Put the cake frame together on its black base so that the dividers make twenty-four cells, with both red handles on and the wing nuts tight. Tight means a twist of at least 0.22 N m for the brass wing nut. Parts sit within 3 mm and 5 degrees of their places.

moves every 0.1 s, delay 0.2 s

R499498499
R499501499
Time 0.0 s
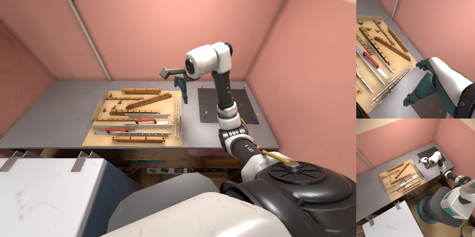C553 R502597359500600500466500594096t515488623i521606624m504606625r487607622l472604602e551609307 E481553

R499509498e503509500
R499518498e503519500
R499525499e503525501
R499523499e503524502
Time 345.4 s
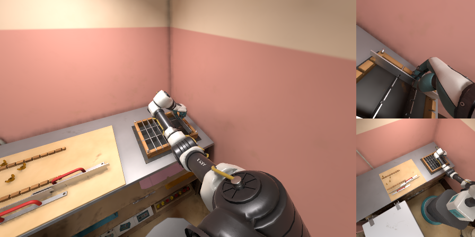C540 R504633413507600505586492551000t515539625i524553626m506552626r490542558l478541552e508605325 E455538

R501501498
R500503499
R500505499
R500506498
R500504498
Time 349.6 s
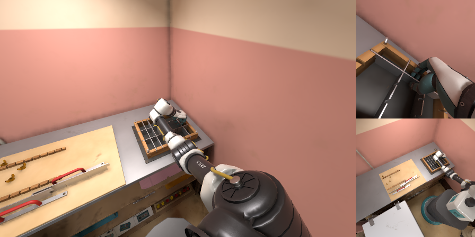C540 R504645413507600505586492550014t515532625i524562626m506561625r490541563l478540557e508607323 E455538

R500454498r500499501
R500474498r500499501
R500492499l500499501
hold
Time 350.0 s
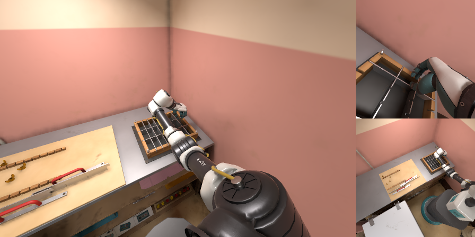C540 R504630413506600505586492550013t515533625i524561626m507561626r490541565l479540559e508604325 E455538

hold
hold
B500499504
B500497512
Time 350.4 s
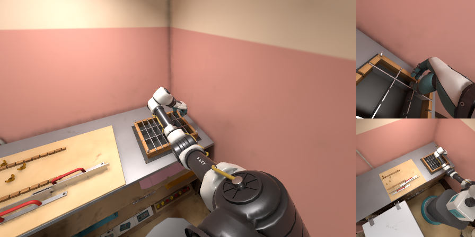C540 R504628414507600505586492550013t515533625i524561626m507561626r490540566l479539559e508604326 E455538

B500495522
B500493531
B499491538
B499489547
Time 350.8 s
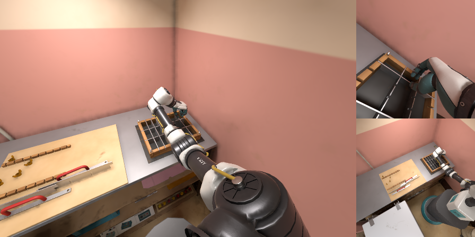C540 R504628414507600505586492550013t515533625i524561626m507561626r490540566l479539559e509604326 E455538

B500487554
B500486561
R500499499 B500485566
B500484572
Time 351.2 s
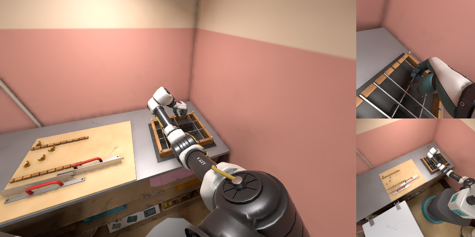C540 R504628414507600505586492550013t515533625i524561626m507561626r490540566l479539559e510604326 E455538

B501482577
B501482580
B500481581
B500481583
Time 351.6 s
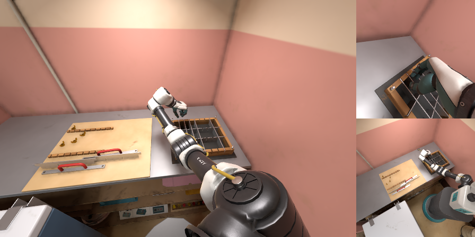C540 R504629414507600505586492550013t515533625i524561626m507561626r490540566l479539559e510604325 E455538

B500480585
B501481583
B501481582
B500482580
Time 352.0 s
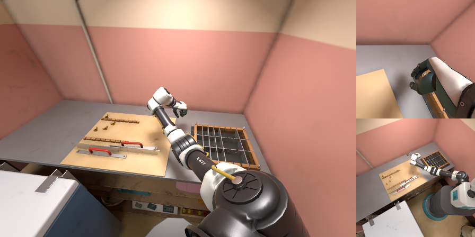C540 R504629414507600505586492550013t515533625i524561626m507561626r490540566l479539559e510604325 E455538

B500483577
B500484571
B500485565
B500486560
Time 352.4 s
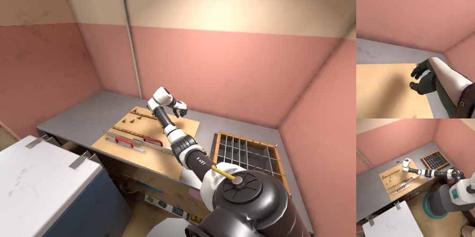C540 R504629413507600505586492550013t515533625i524561626m507561626r490540566l479539559e510604325 E455538

B500488554
B500489547
B500491538
B500493529
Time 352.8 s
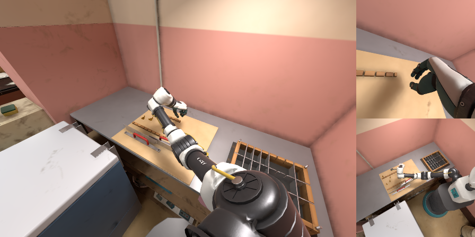C540 R504629413507600505586492550013t515533625i524561626m507561626r490540566l479539559e509604325 E455538

B500496520
B500497512
hold
hold
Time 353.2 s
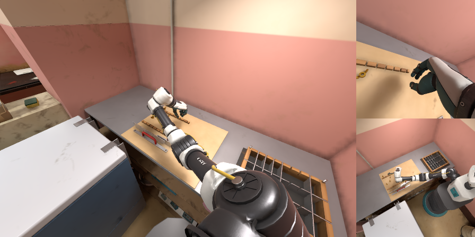C540 R504629413507600505586492550013t515533625i524561626m507561626r490540566l479539559e508604325 E455538

hold
hold
hold
R497498503500492500500t500502500i500498500m500498500
R493498508500484500500
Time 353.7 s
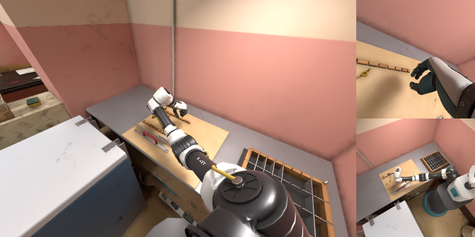C540 R504629413507600505586492550013t515533625i524561626m507561626r490540566l479539559e508604326 E455538

R491498510500480500500
R490498509500479501500
R490498508500479501500
R489498507500480500500
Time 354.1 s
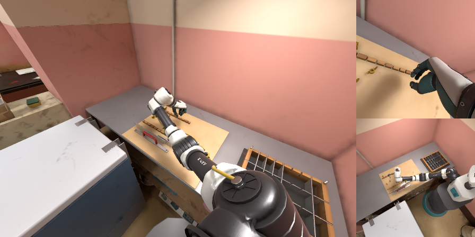C540 R502629416506600505576492565010t515534625i524559626m507559626r490540566l479539559e510605325 E455538

R488497506500480500500
R488498504500480501500
R488498502500480501500
R487498501500480500500
